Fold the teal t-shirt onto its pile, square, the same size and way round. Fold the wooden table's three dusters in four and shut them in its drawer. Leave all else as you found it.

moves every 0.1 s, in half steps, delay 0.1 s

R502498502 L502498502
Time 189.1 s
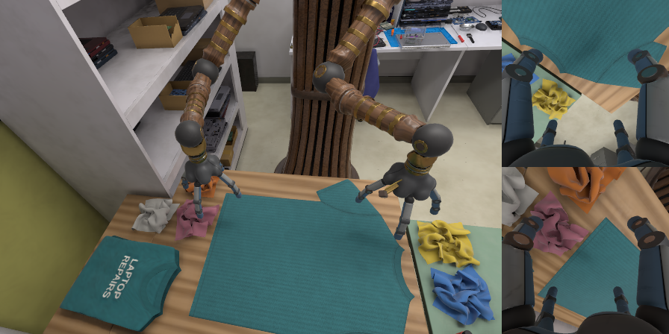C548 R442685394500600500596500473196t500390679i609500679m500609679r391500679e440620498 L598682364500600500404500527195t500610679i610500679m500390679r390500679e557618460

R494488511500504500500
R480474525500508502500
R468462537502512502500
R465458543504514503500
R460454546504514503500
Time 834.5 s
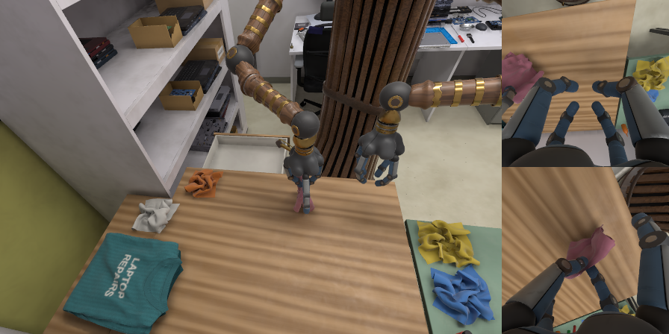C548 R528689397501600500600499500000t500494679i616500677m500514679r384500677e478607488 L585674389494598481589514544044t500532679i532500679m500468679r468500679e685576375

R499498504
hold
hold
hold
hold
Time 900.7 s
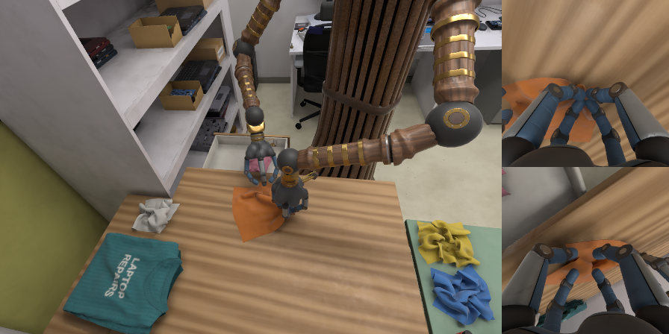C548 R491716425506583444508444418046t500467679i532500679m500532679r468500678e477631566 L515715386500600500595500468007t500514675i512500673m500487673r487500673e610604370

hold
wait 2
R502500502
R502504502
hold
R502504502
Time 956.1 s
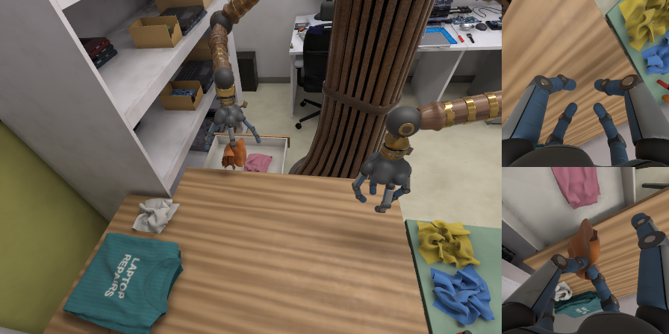C548 R458685457497596472513472405000t500493677i615500677m501512676r384500677e453603579 L583679369495598483599503486055t500537679i537500679m500463679r462500679e685575375

R451508541493522495500
R454508537492522497500
R456506535492520497500
R458506534494520497500
R462506532494518497500
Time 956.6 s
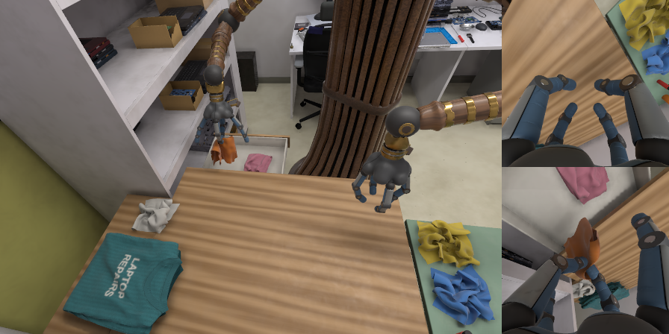C548 R444688467495594466492465407000t500493677i615500677m501512676r384500677e461606593 L583679369495598483599503486055t500537679i537500679m500463679r462500679e685575375

R469504527494516499500
R483502518
R495500505500502500500
hold
hold
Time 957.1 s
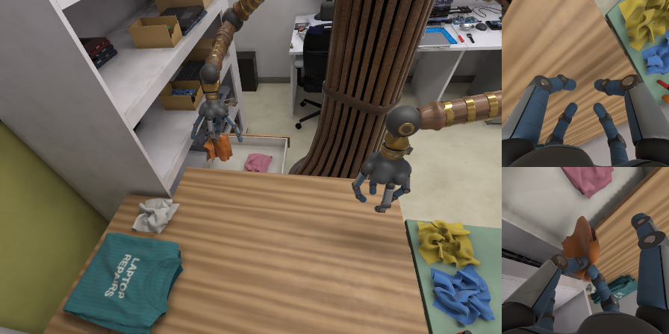C548 R438689472493593464483463409000t500493677i615500677m501512676r384500677e465607598 L583679369495598483599503486055t500537679i537500679m500463679r462500679e685575375

hold
hold
hold
R502500502
hold
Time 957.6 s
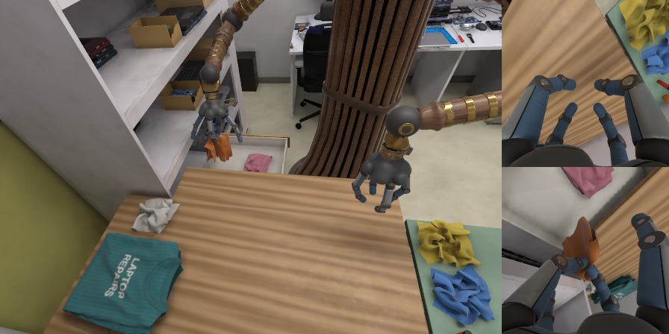C548 R438689472493593464483463409000t500493677i615500677m501512676r384500677e465607598 L583679369495598483599503486055t500537679i537500679m500463679r462500679e685575375

hold
hold
hold
hold
hold
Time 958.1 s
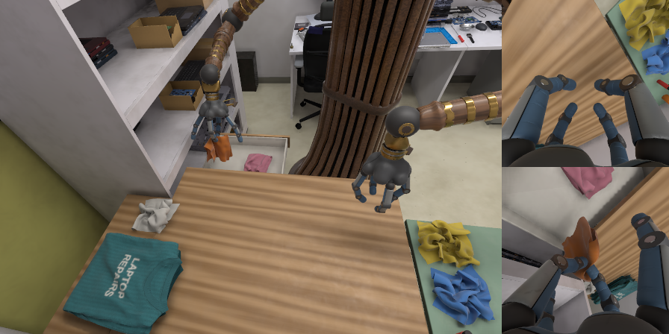C548 R438689472493593464483463409000t500493677i615500677m501512676r384500677e465607598 L583679369495598483599503486055t500537679i537500679m500463679r462500679e685575375

hold
hold
hold
hold
hold
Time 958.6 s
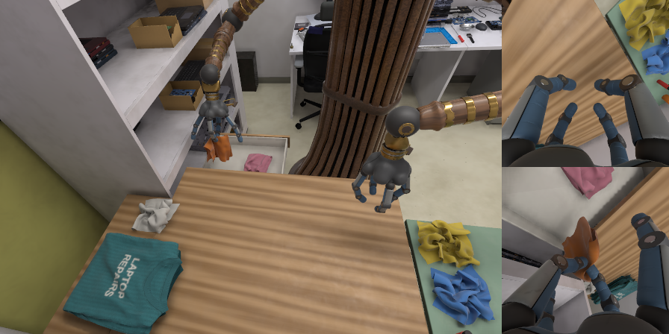C548 R438689472493593464483463409000t500493677i615500677m501512676r384500677e465607598 L583679369495598483599503486055t500537679i537500679m500463679r462500679e685575375

hold
hold
hold
hold
hold
hold
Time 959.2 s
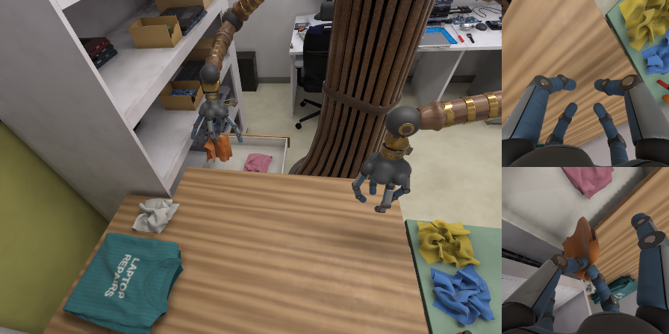C548 R438689472493593464483463409000t500493677i615500677m501512676r384500677e465607598 L583679369495598483599503486055t500537679i537500679m500463679r462500679e685575375

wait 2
Ri497500500r503500500
Ri496500501r504500501
Ri494500502r509500503
Ri493500502r511500503
Ri493500502
Ri495500501r508500502
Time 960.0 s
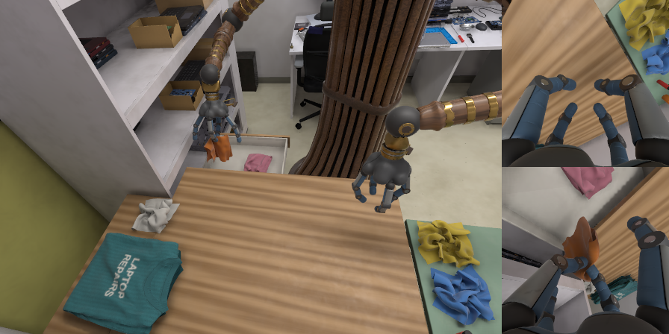C548 R438689472493593464483463409000t500493677i608500679m501512676r395500680e465607598 L583679369495598483599503486055t500537679i537500679m500463679r462500679e685575375

Ri495500501r507500501
Ri495500500r507500501
Ri495500500r506500500
Ri495500500r506500500
Ri494500500r505500500
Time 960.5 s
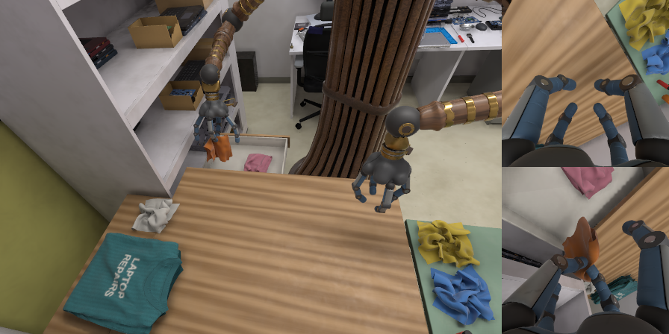C548 R438689472493593464483463409000t500493677i599500680m501512676r405500681e465607598 L583679369495598483599503486055t500537679i537500679m500463679r462500679e685575375

Ri494500500r506500500
Ri494500500r505500500
Ri494500500r505500499
Ri494500500r505500499
Ri494500499r505500499
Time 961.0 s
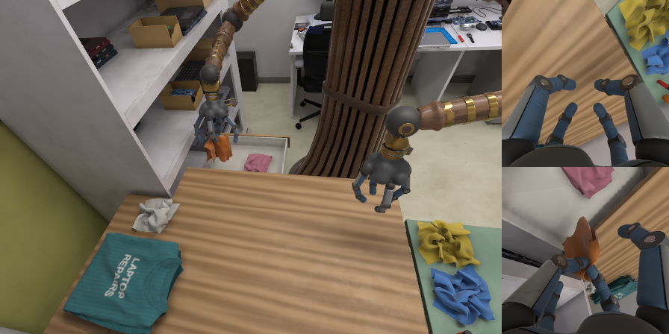C548 R438689472493593464483463409000t500493677i590500680m501512676r414500681e465607598 L583679369495598483599503486055t500537679i537500679m500463679r462500679e685575375

Ri495500499r505500499
Ri495500499r505500499
Rr505500499
hold
hold
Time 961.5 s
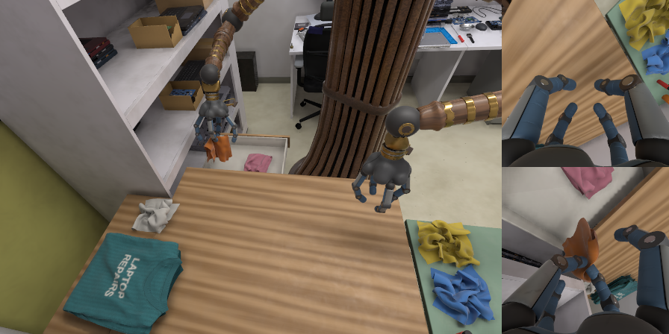C548 R438689472493593464483463409000t500492677i583500679m501511676r422500679e465607598 L583679369495598483599503486055t500537679i537500679m500463679r462500679e685575375

R504508503498500500500
R505518507496500499500
R507524509494500499500e511508508
R505528509494500501500
R505532507496500501500
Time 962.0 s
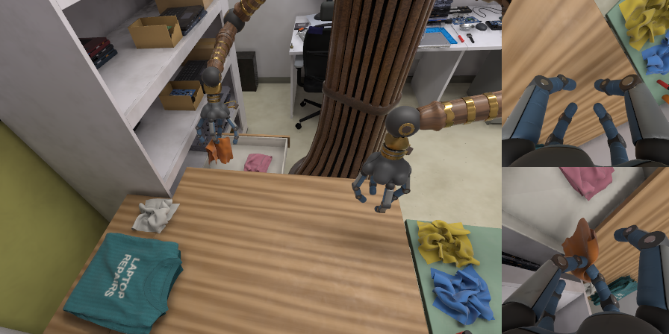C548 R439693472493592461483461410000t500492677i582500679m501511676r423500679e467609600 L583679369495598483599503486055t500537679i537500679m500463679r462500679e685575375

R503534505496500501500
R502538502
R502542502498500500500
R500544500498500500500
R502542500496500501500
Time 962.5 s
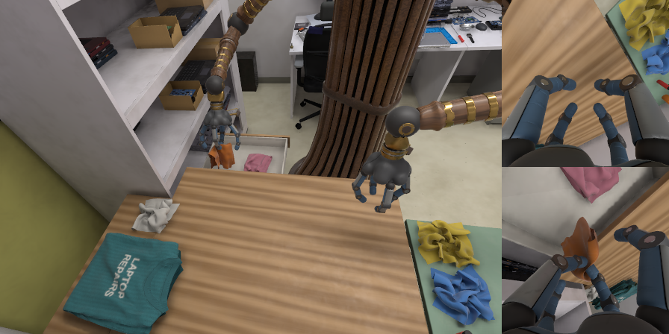C548 R440704473493591459483458411000t500492677i582500679m501511676r423500679e471613600 L583679369495598483599503486055t500537679i537500679m500463679r462500679e685575375

R502534500
R500526500
R499516492496500499500
R498510486496502501500
R498506477496502501500
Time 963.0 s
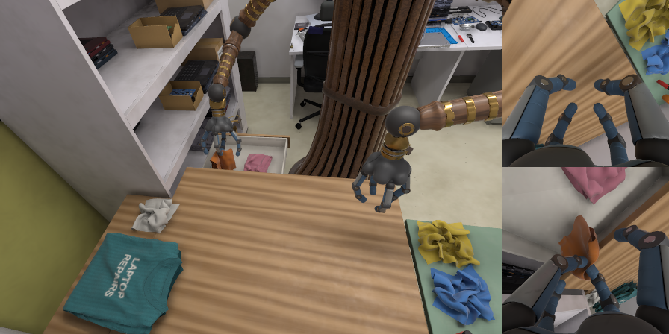C548 R439712471492589456483455412000t500492677i582500679m501511676r423500679e474617598 L583679369495598483599503486055t500537679i537500679m500463679r462500679e685575375

R495504471
R493502468498500502500
R497500471
R499498484498500502500
hold
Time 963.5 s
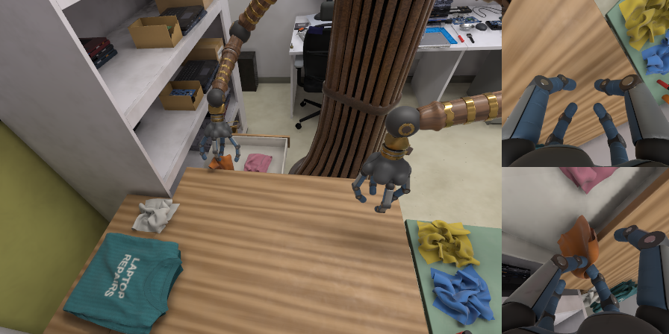C548 R438713463491588454483453413000t500492677i582500679m501511676r423500679e473620591 L583679369495598483599503486055t500537679i537500679m500463679r462500679e685575375

hold
hold
hold
hold
hold
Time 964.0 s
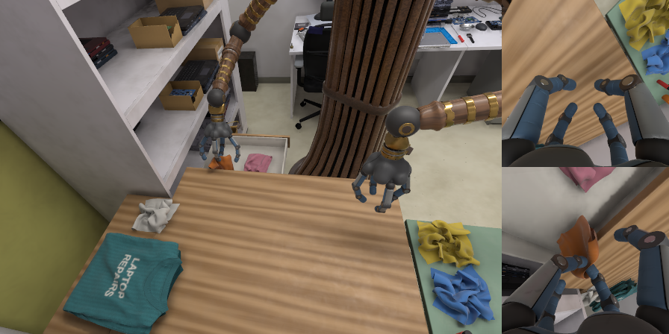C548 R438713463491588454483453413000t500492677i582500679m501511676r423500679e473620591 L583679369495598483599503486055t500537679i537500679m500463679r462500679e685575375

hold
hold
hold
hold
R501506506
R501514508
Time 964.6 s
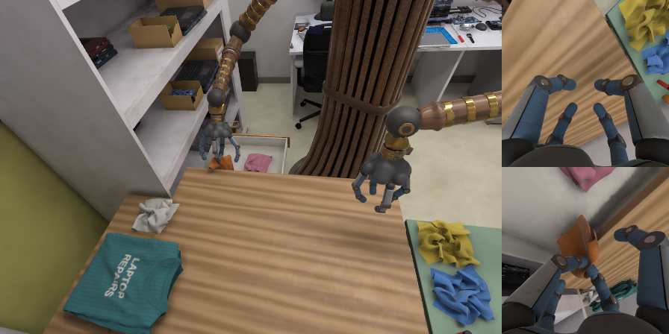C548 R438713463491588454483453413000t500492677i582500679m501511676r423500679e473620591 L583679369495598483599503486055t500537679i537500679m500463679r462500679e685575375

R500518510
R502518512
R502516514
R503512517
R505510521
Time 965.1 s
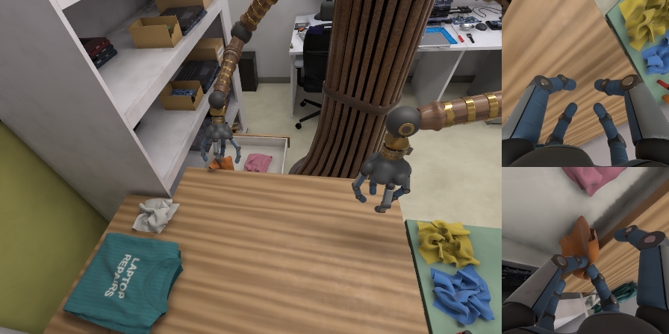C548 R438718465491588453483453414000t500492677i582500679m501511676r423500679e475621592 L583679369495598483599503486055t500537679i537500679m500463679r462500679e685575375

R504510523
R504508527
R505508529
R505510529
R506512525
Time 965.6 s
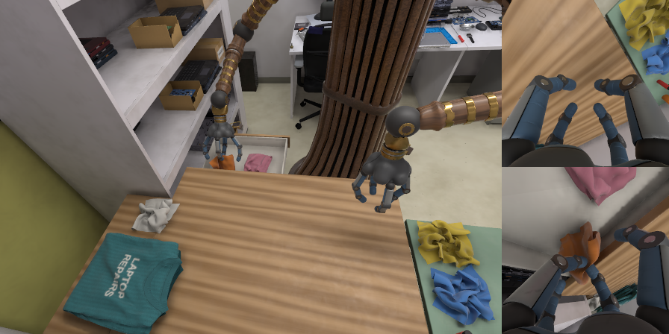C548 R439721472491588453483453414000t500492677i582500679m501511676r423500679e477620596 L583679369495598483599503486055t500537679i537500679m500463679r462500679e685575375

R506516525500500498500
R504518525
R504520523
R505522521
R504522523
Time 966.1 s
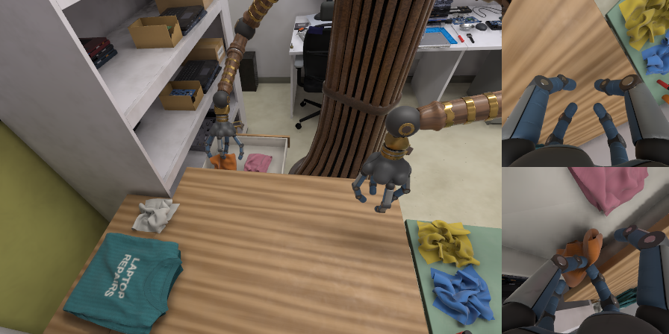C548 R441726478492588454483453413000t500492677i582500679m501511676r423500679e479620600 L583679369495598483599503486055t500537679i537500679m500463679r462500679e685575375

R504520523502500500500
R505520521
R505520519
R505520521502500500500
R503520521
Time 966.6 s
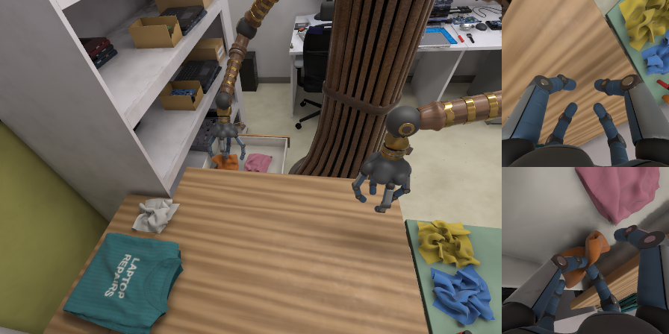C548 R442732484492588454483453413000t500492677i582500679m501511676r423500679e481620602 L583679369495598483599503486055t500537679i537500679m500463679r462500679e685575375

R503520517
R503520517
R503520517502500498500
R504518515
R504516513502500500500
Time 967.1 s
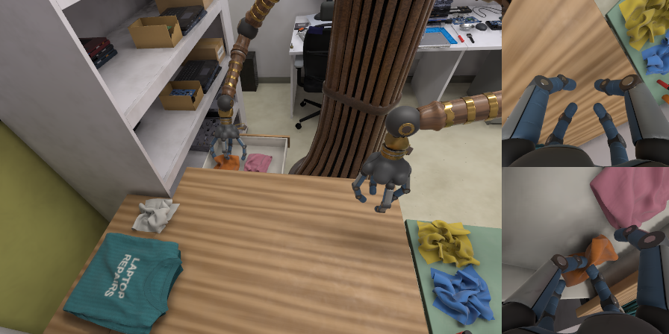C548 R442738489492589456483455412000t500492677i582500679m501511676r423500679e482621602 L583679369495598483599503486055t500537679i537500679m500463679r462500679e685575375

R502516512
R502514512
R502512511
hold
R502502502
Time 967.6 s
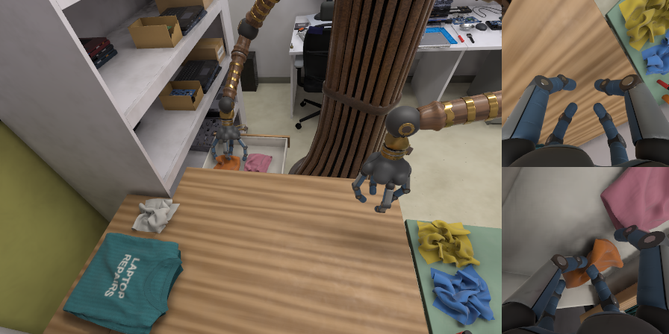C548 R443742492492590456483456412000t500492677i582500679m501511676r423500679e483621602 L583679369495598483599503486055t500537679i537500679m500463679r462500679e685575375

hold
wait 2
Rt500487503m499507501
hold
Rt500487503m499507501
Rt500490501m500509502
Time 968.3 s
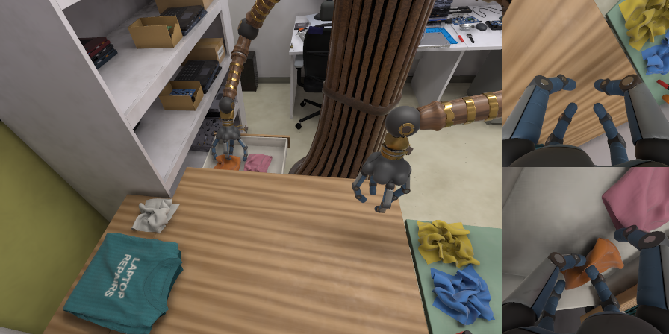C548 R443743492492590456483456412010t500484679i582500679m500513675r423500679e483622602 L583679369495598483599503486055t500537679i537500679m500463679r462500679e685575375

Rt500495499m500509501
Rm500510502
Rm500509502
hold
hold
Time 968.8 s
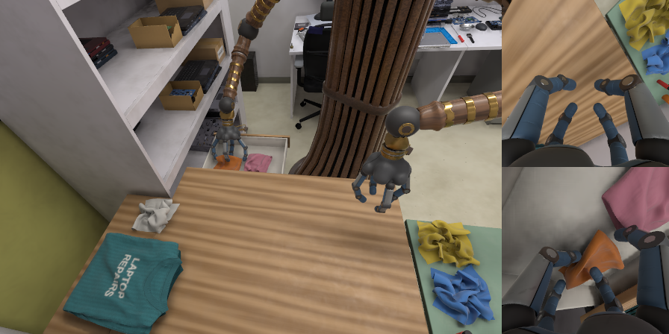C548 R443743492492590456483456412032t500475679i582500679m500527678r423500679e483622602 L583679369495598483599503486055t500537679i537500679m500463679r462500679e685575375

hold
R504492515504500499500
R506486527508500499500
R505480529511500498500
R504476523511500498500
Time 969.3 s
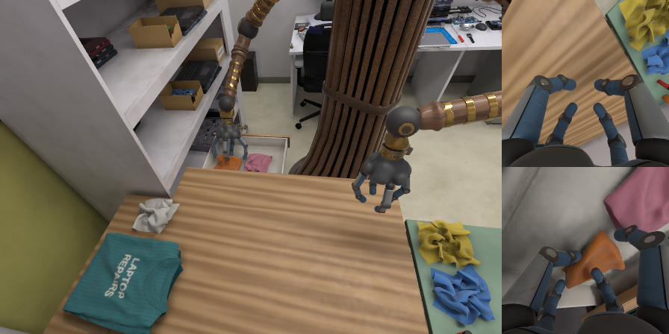C548 R444741495492591459483458411035t500475679i582500679m500530679r423500679e483620604 L583679369495598483599503486055t500537679i537500679m500463679r462500679e685575375

R504468515511500498500
R502462511512500498500
R503454509512500498500
R501450504511500498500
R500448502509500497500
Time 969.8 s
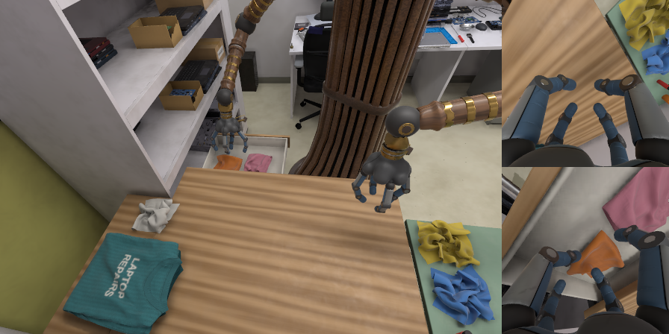C548 R445732499494595469482469407035t500475679i582500679m500530679r423500679e480616607 L583679369495598483599503486055t500537679i537500679m500463679r462500679e685575375

R502450498509498497500
R503450496506498499500
R503450492504500499500
R504452490504500499500
R502454486504500499500
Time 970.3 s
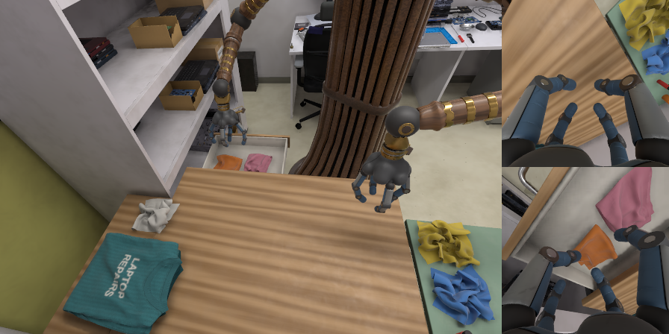C548 R445718498496597476482475405035t500475679i582500679m500530679r423500679e475610608 L583679369495598483599503486055t500537679i537500679m500463679r462500679e685575375

R505454483504500499500
R507456479504500499500
R505458479504500501500
R506460477504500501500
R504462476504500499500
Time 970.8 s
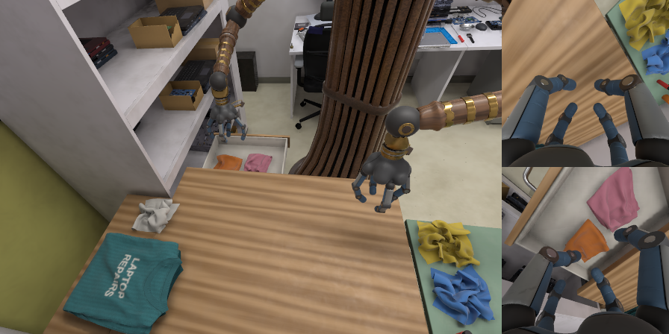C548 R446706493496598480482480404035t500475679i582500679m500530679r423500679e469607605 L583679369495598483599503486055t500537679i537500679m500463679r462500679e685575375

R506466475
R504470476502500498500
R503474480
R504484488502500500500
hold
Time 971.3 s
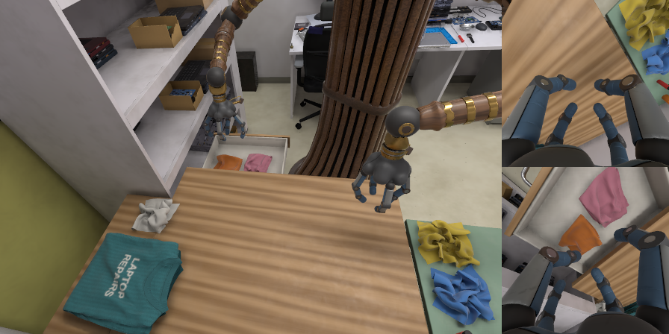C548 R447697487497598483481483403035t500475679i582500679m500530679r423500679e464605600 L583679369495598483599503486055t500537679i537500679m500463679r462500679e685575375

hold
hold
R500504502 L500502502
R500516502e494512497 L500514502e497514495
R502530500e494530497 L502532502e497530495
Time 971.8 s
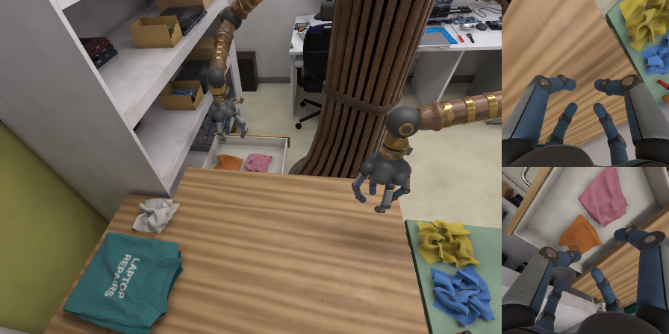C548 R447697486497599484481483403035t500475679i582500679m500530679r423500679e464605599 L583679369495598483599503486055t500537679i537500679m500463679r462500679e685575375

R502542500e498544498 L502544502e498542498
R500550502e501546496 L500550500e496548499
R502550502e501544496 L500548502e496548501
R502538502e500540498 L501538504e498540500
R502536502e498538498 L502534502e498538498
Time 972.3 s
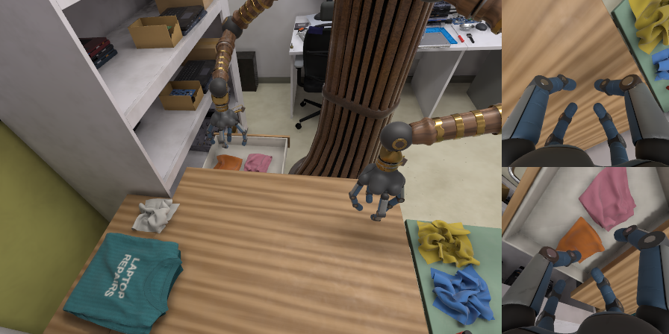C548 R447710486497599484481483403035t500475679i582500679m500530679r423500679e464616598 L583692369495598483599503486055t500537679i537500679m500463679r462500679e685587375

R500534502e498538498 L502534502e498538498
R500526502e496534499 L502526502e501532496
Re496518499
hold
hold
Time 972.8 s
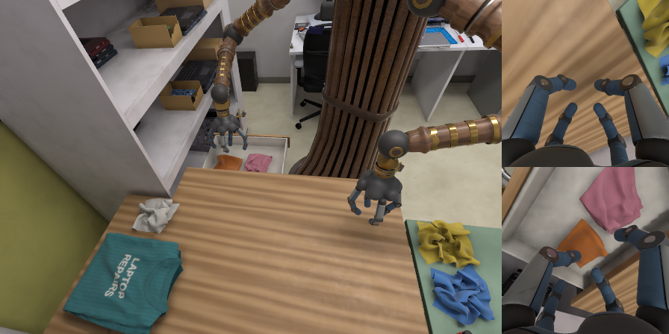C548 R447716486497599484481483403035t500475679i582500679m500530679r423500679e463625599 L583699369495598483599503486055t500537679i537500679m500463679r462500679e685595375

hold
hold
Rt500489498i483500500m500493500r516500500
Rt500488499i487500501r509500503
Rt500474507i494500503r507500503
Rt500474506i493500503m500497500r507500503
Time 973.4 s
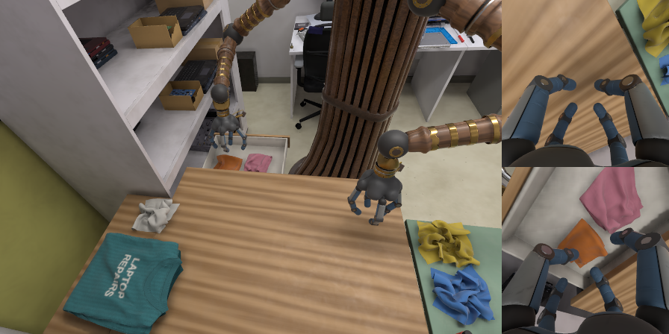C548 R447716486497599484481483403039t500467678i571500679m500526679r432500680e463625599 L583699369495598483599503486055t500537679i537500679m500463679r462500679e685595374

Rt500474504i493500503r507500503
Rt500473501i492500502r508500502
Rt500473499i491500502r510500501
Rt500473497i490500501r512500500
Rt500478497i489500500r512500500
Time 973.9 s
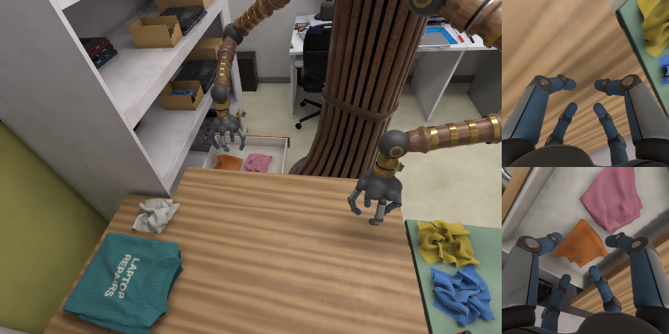C548 R447716486497599484481483403080t500424685i563500684m500523679r441500684e463625599 L583699369495598483599503486055t500537679i537500679m500463679r462500679e685595375

Rt500485498i488500500r512500499
Rt500490499i488500499r512500499
Rt500491499i488500499r512500498
R502496500t500491498i488500498r512500498
R505476497498498502500t500490498i488500498r512500498 L505496497
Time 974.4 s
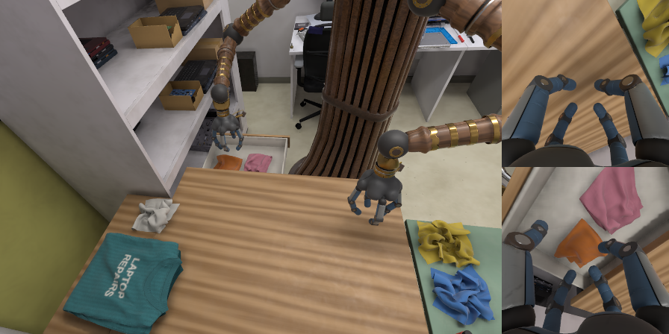C548 R447716486497599484481483403106t500397681i545500683m500523679r460500683e463625599 L583699369495598483599503486055t500537679i537500679m500463679r462500679e685595375

R508454491493496503500t500491497i488500498r512500497 L511496492
R510444485491494503500t500494498i489500498r511500497 L516494490
R511442482491494503500i489500497 L516494490502498500500
R510444477493492505500i491500498 L514494490
R509448471491492505500t500499500 L516494488
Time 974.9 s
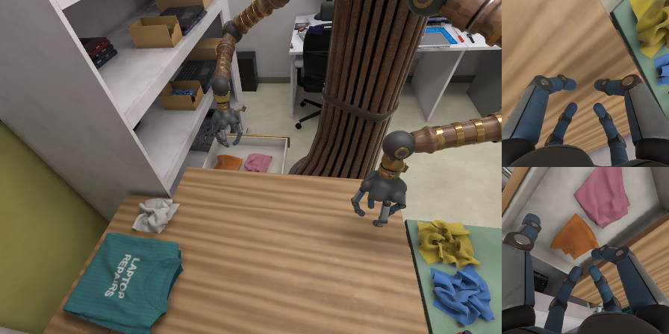C548 R449705482495597478486478404118t500385678i528500680m500523679r476500679e462622601 L586698366495599483599503487055t500537679i537500679m500463679r462500679e687593375

R510456465491490505500 L518492487500498500500
R511460459493488507500 L518492487
R512462449493486507500 L518492487
R512466439494486509500 L521492485500498500500
R510468427494484509500 L521492485
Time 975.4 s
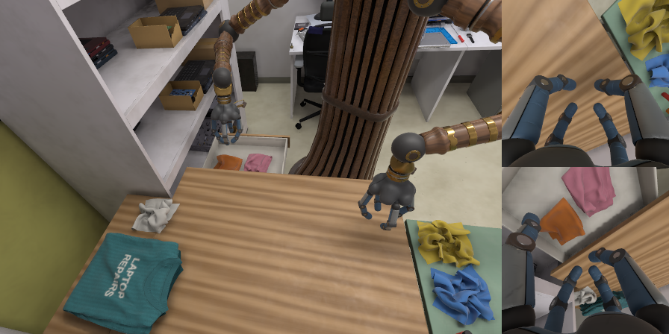C548 R451693471493595471497471404119t500384678i522500679m500523679r477500679e458619596 L591696362495599484599503488055t500537679i537500679m500463679r462500679e691589377

R509470418492484509500e467492430 L521494485502498500500
R503474415492484509500 L521492483
R500478415492484511500 L521492483
R495486416492482511500 L523492485500498500500
R489490419494482511500 L523490485
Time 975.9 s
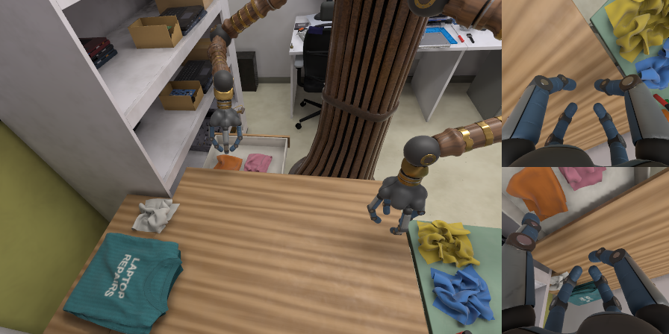C548 R452685448489593465515466407119t500384678i522500679m500523679r478500679e449618577 L596695357495599485599503490055t500537679i537500679m500463679r462500679e695585379

R482494424494486511500 L521490485500498502500
R477500427496488512500 L521492485
R475504429496488514500e486486433 L521492485500498500500
R475506431496488514500 L521490485
R472508435496488514500 L521490485502498500500
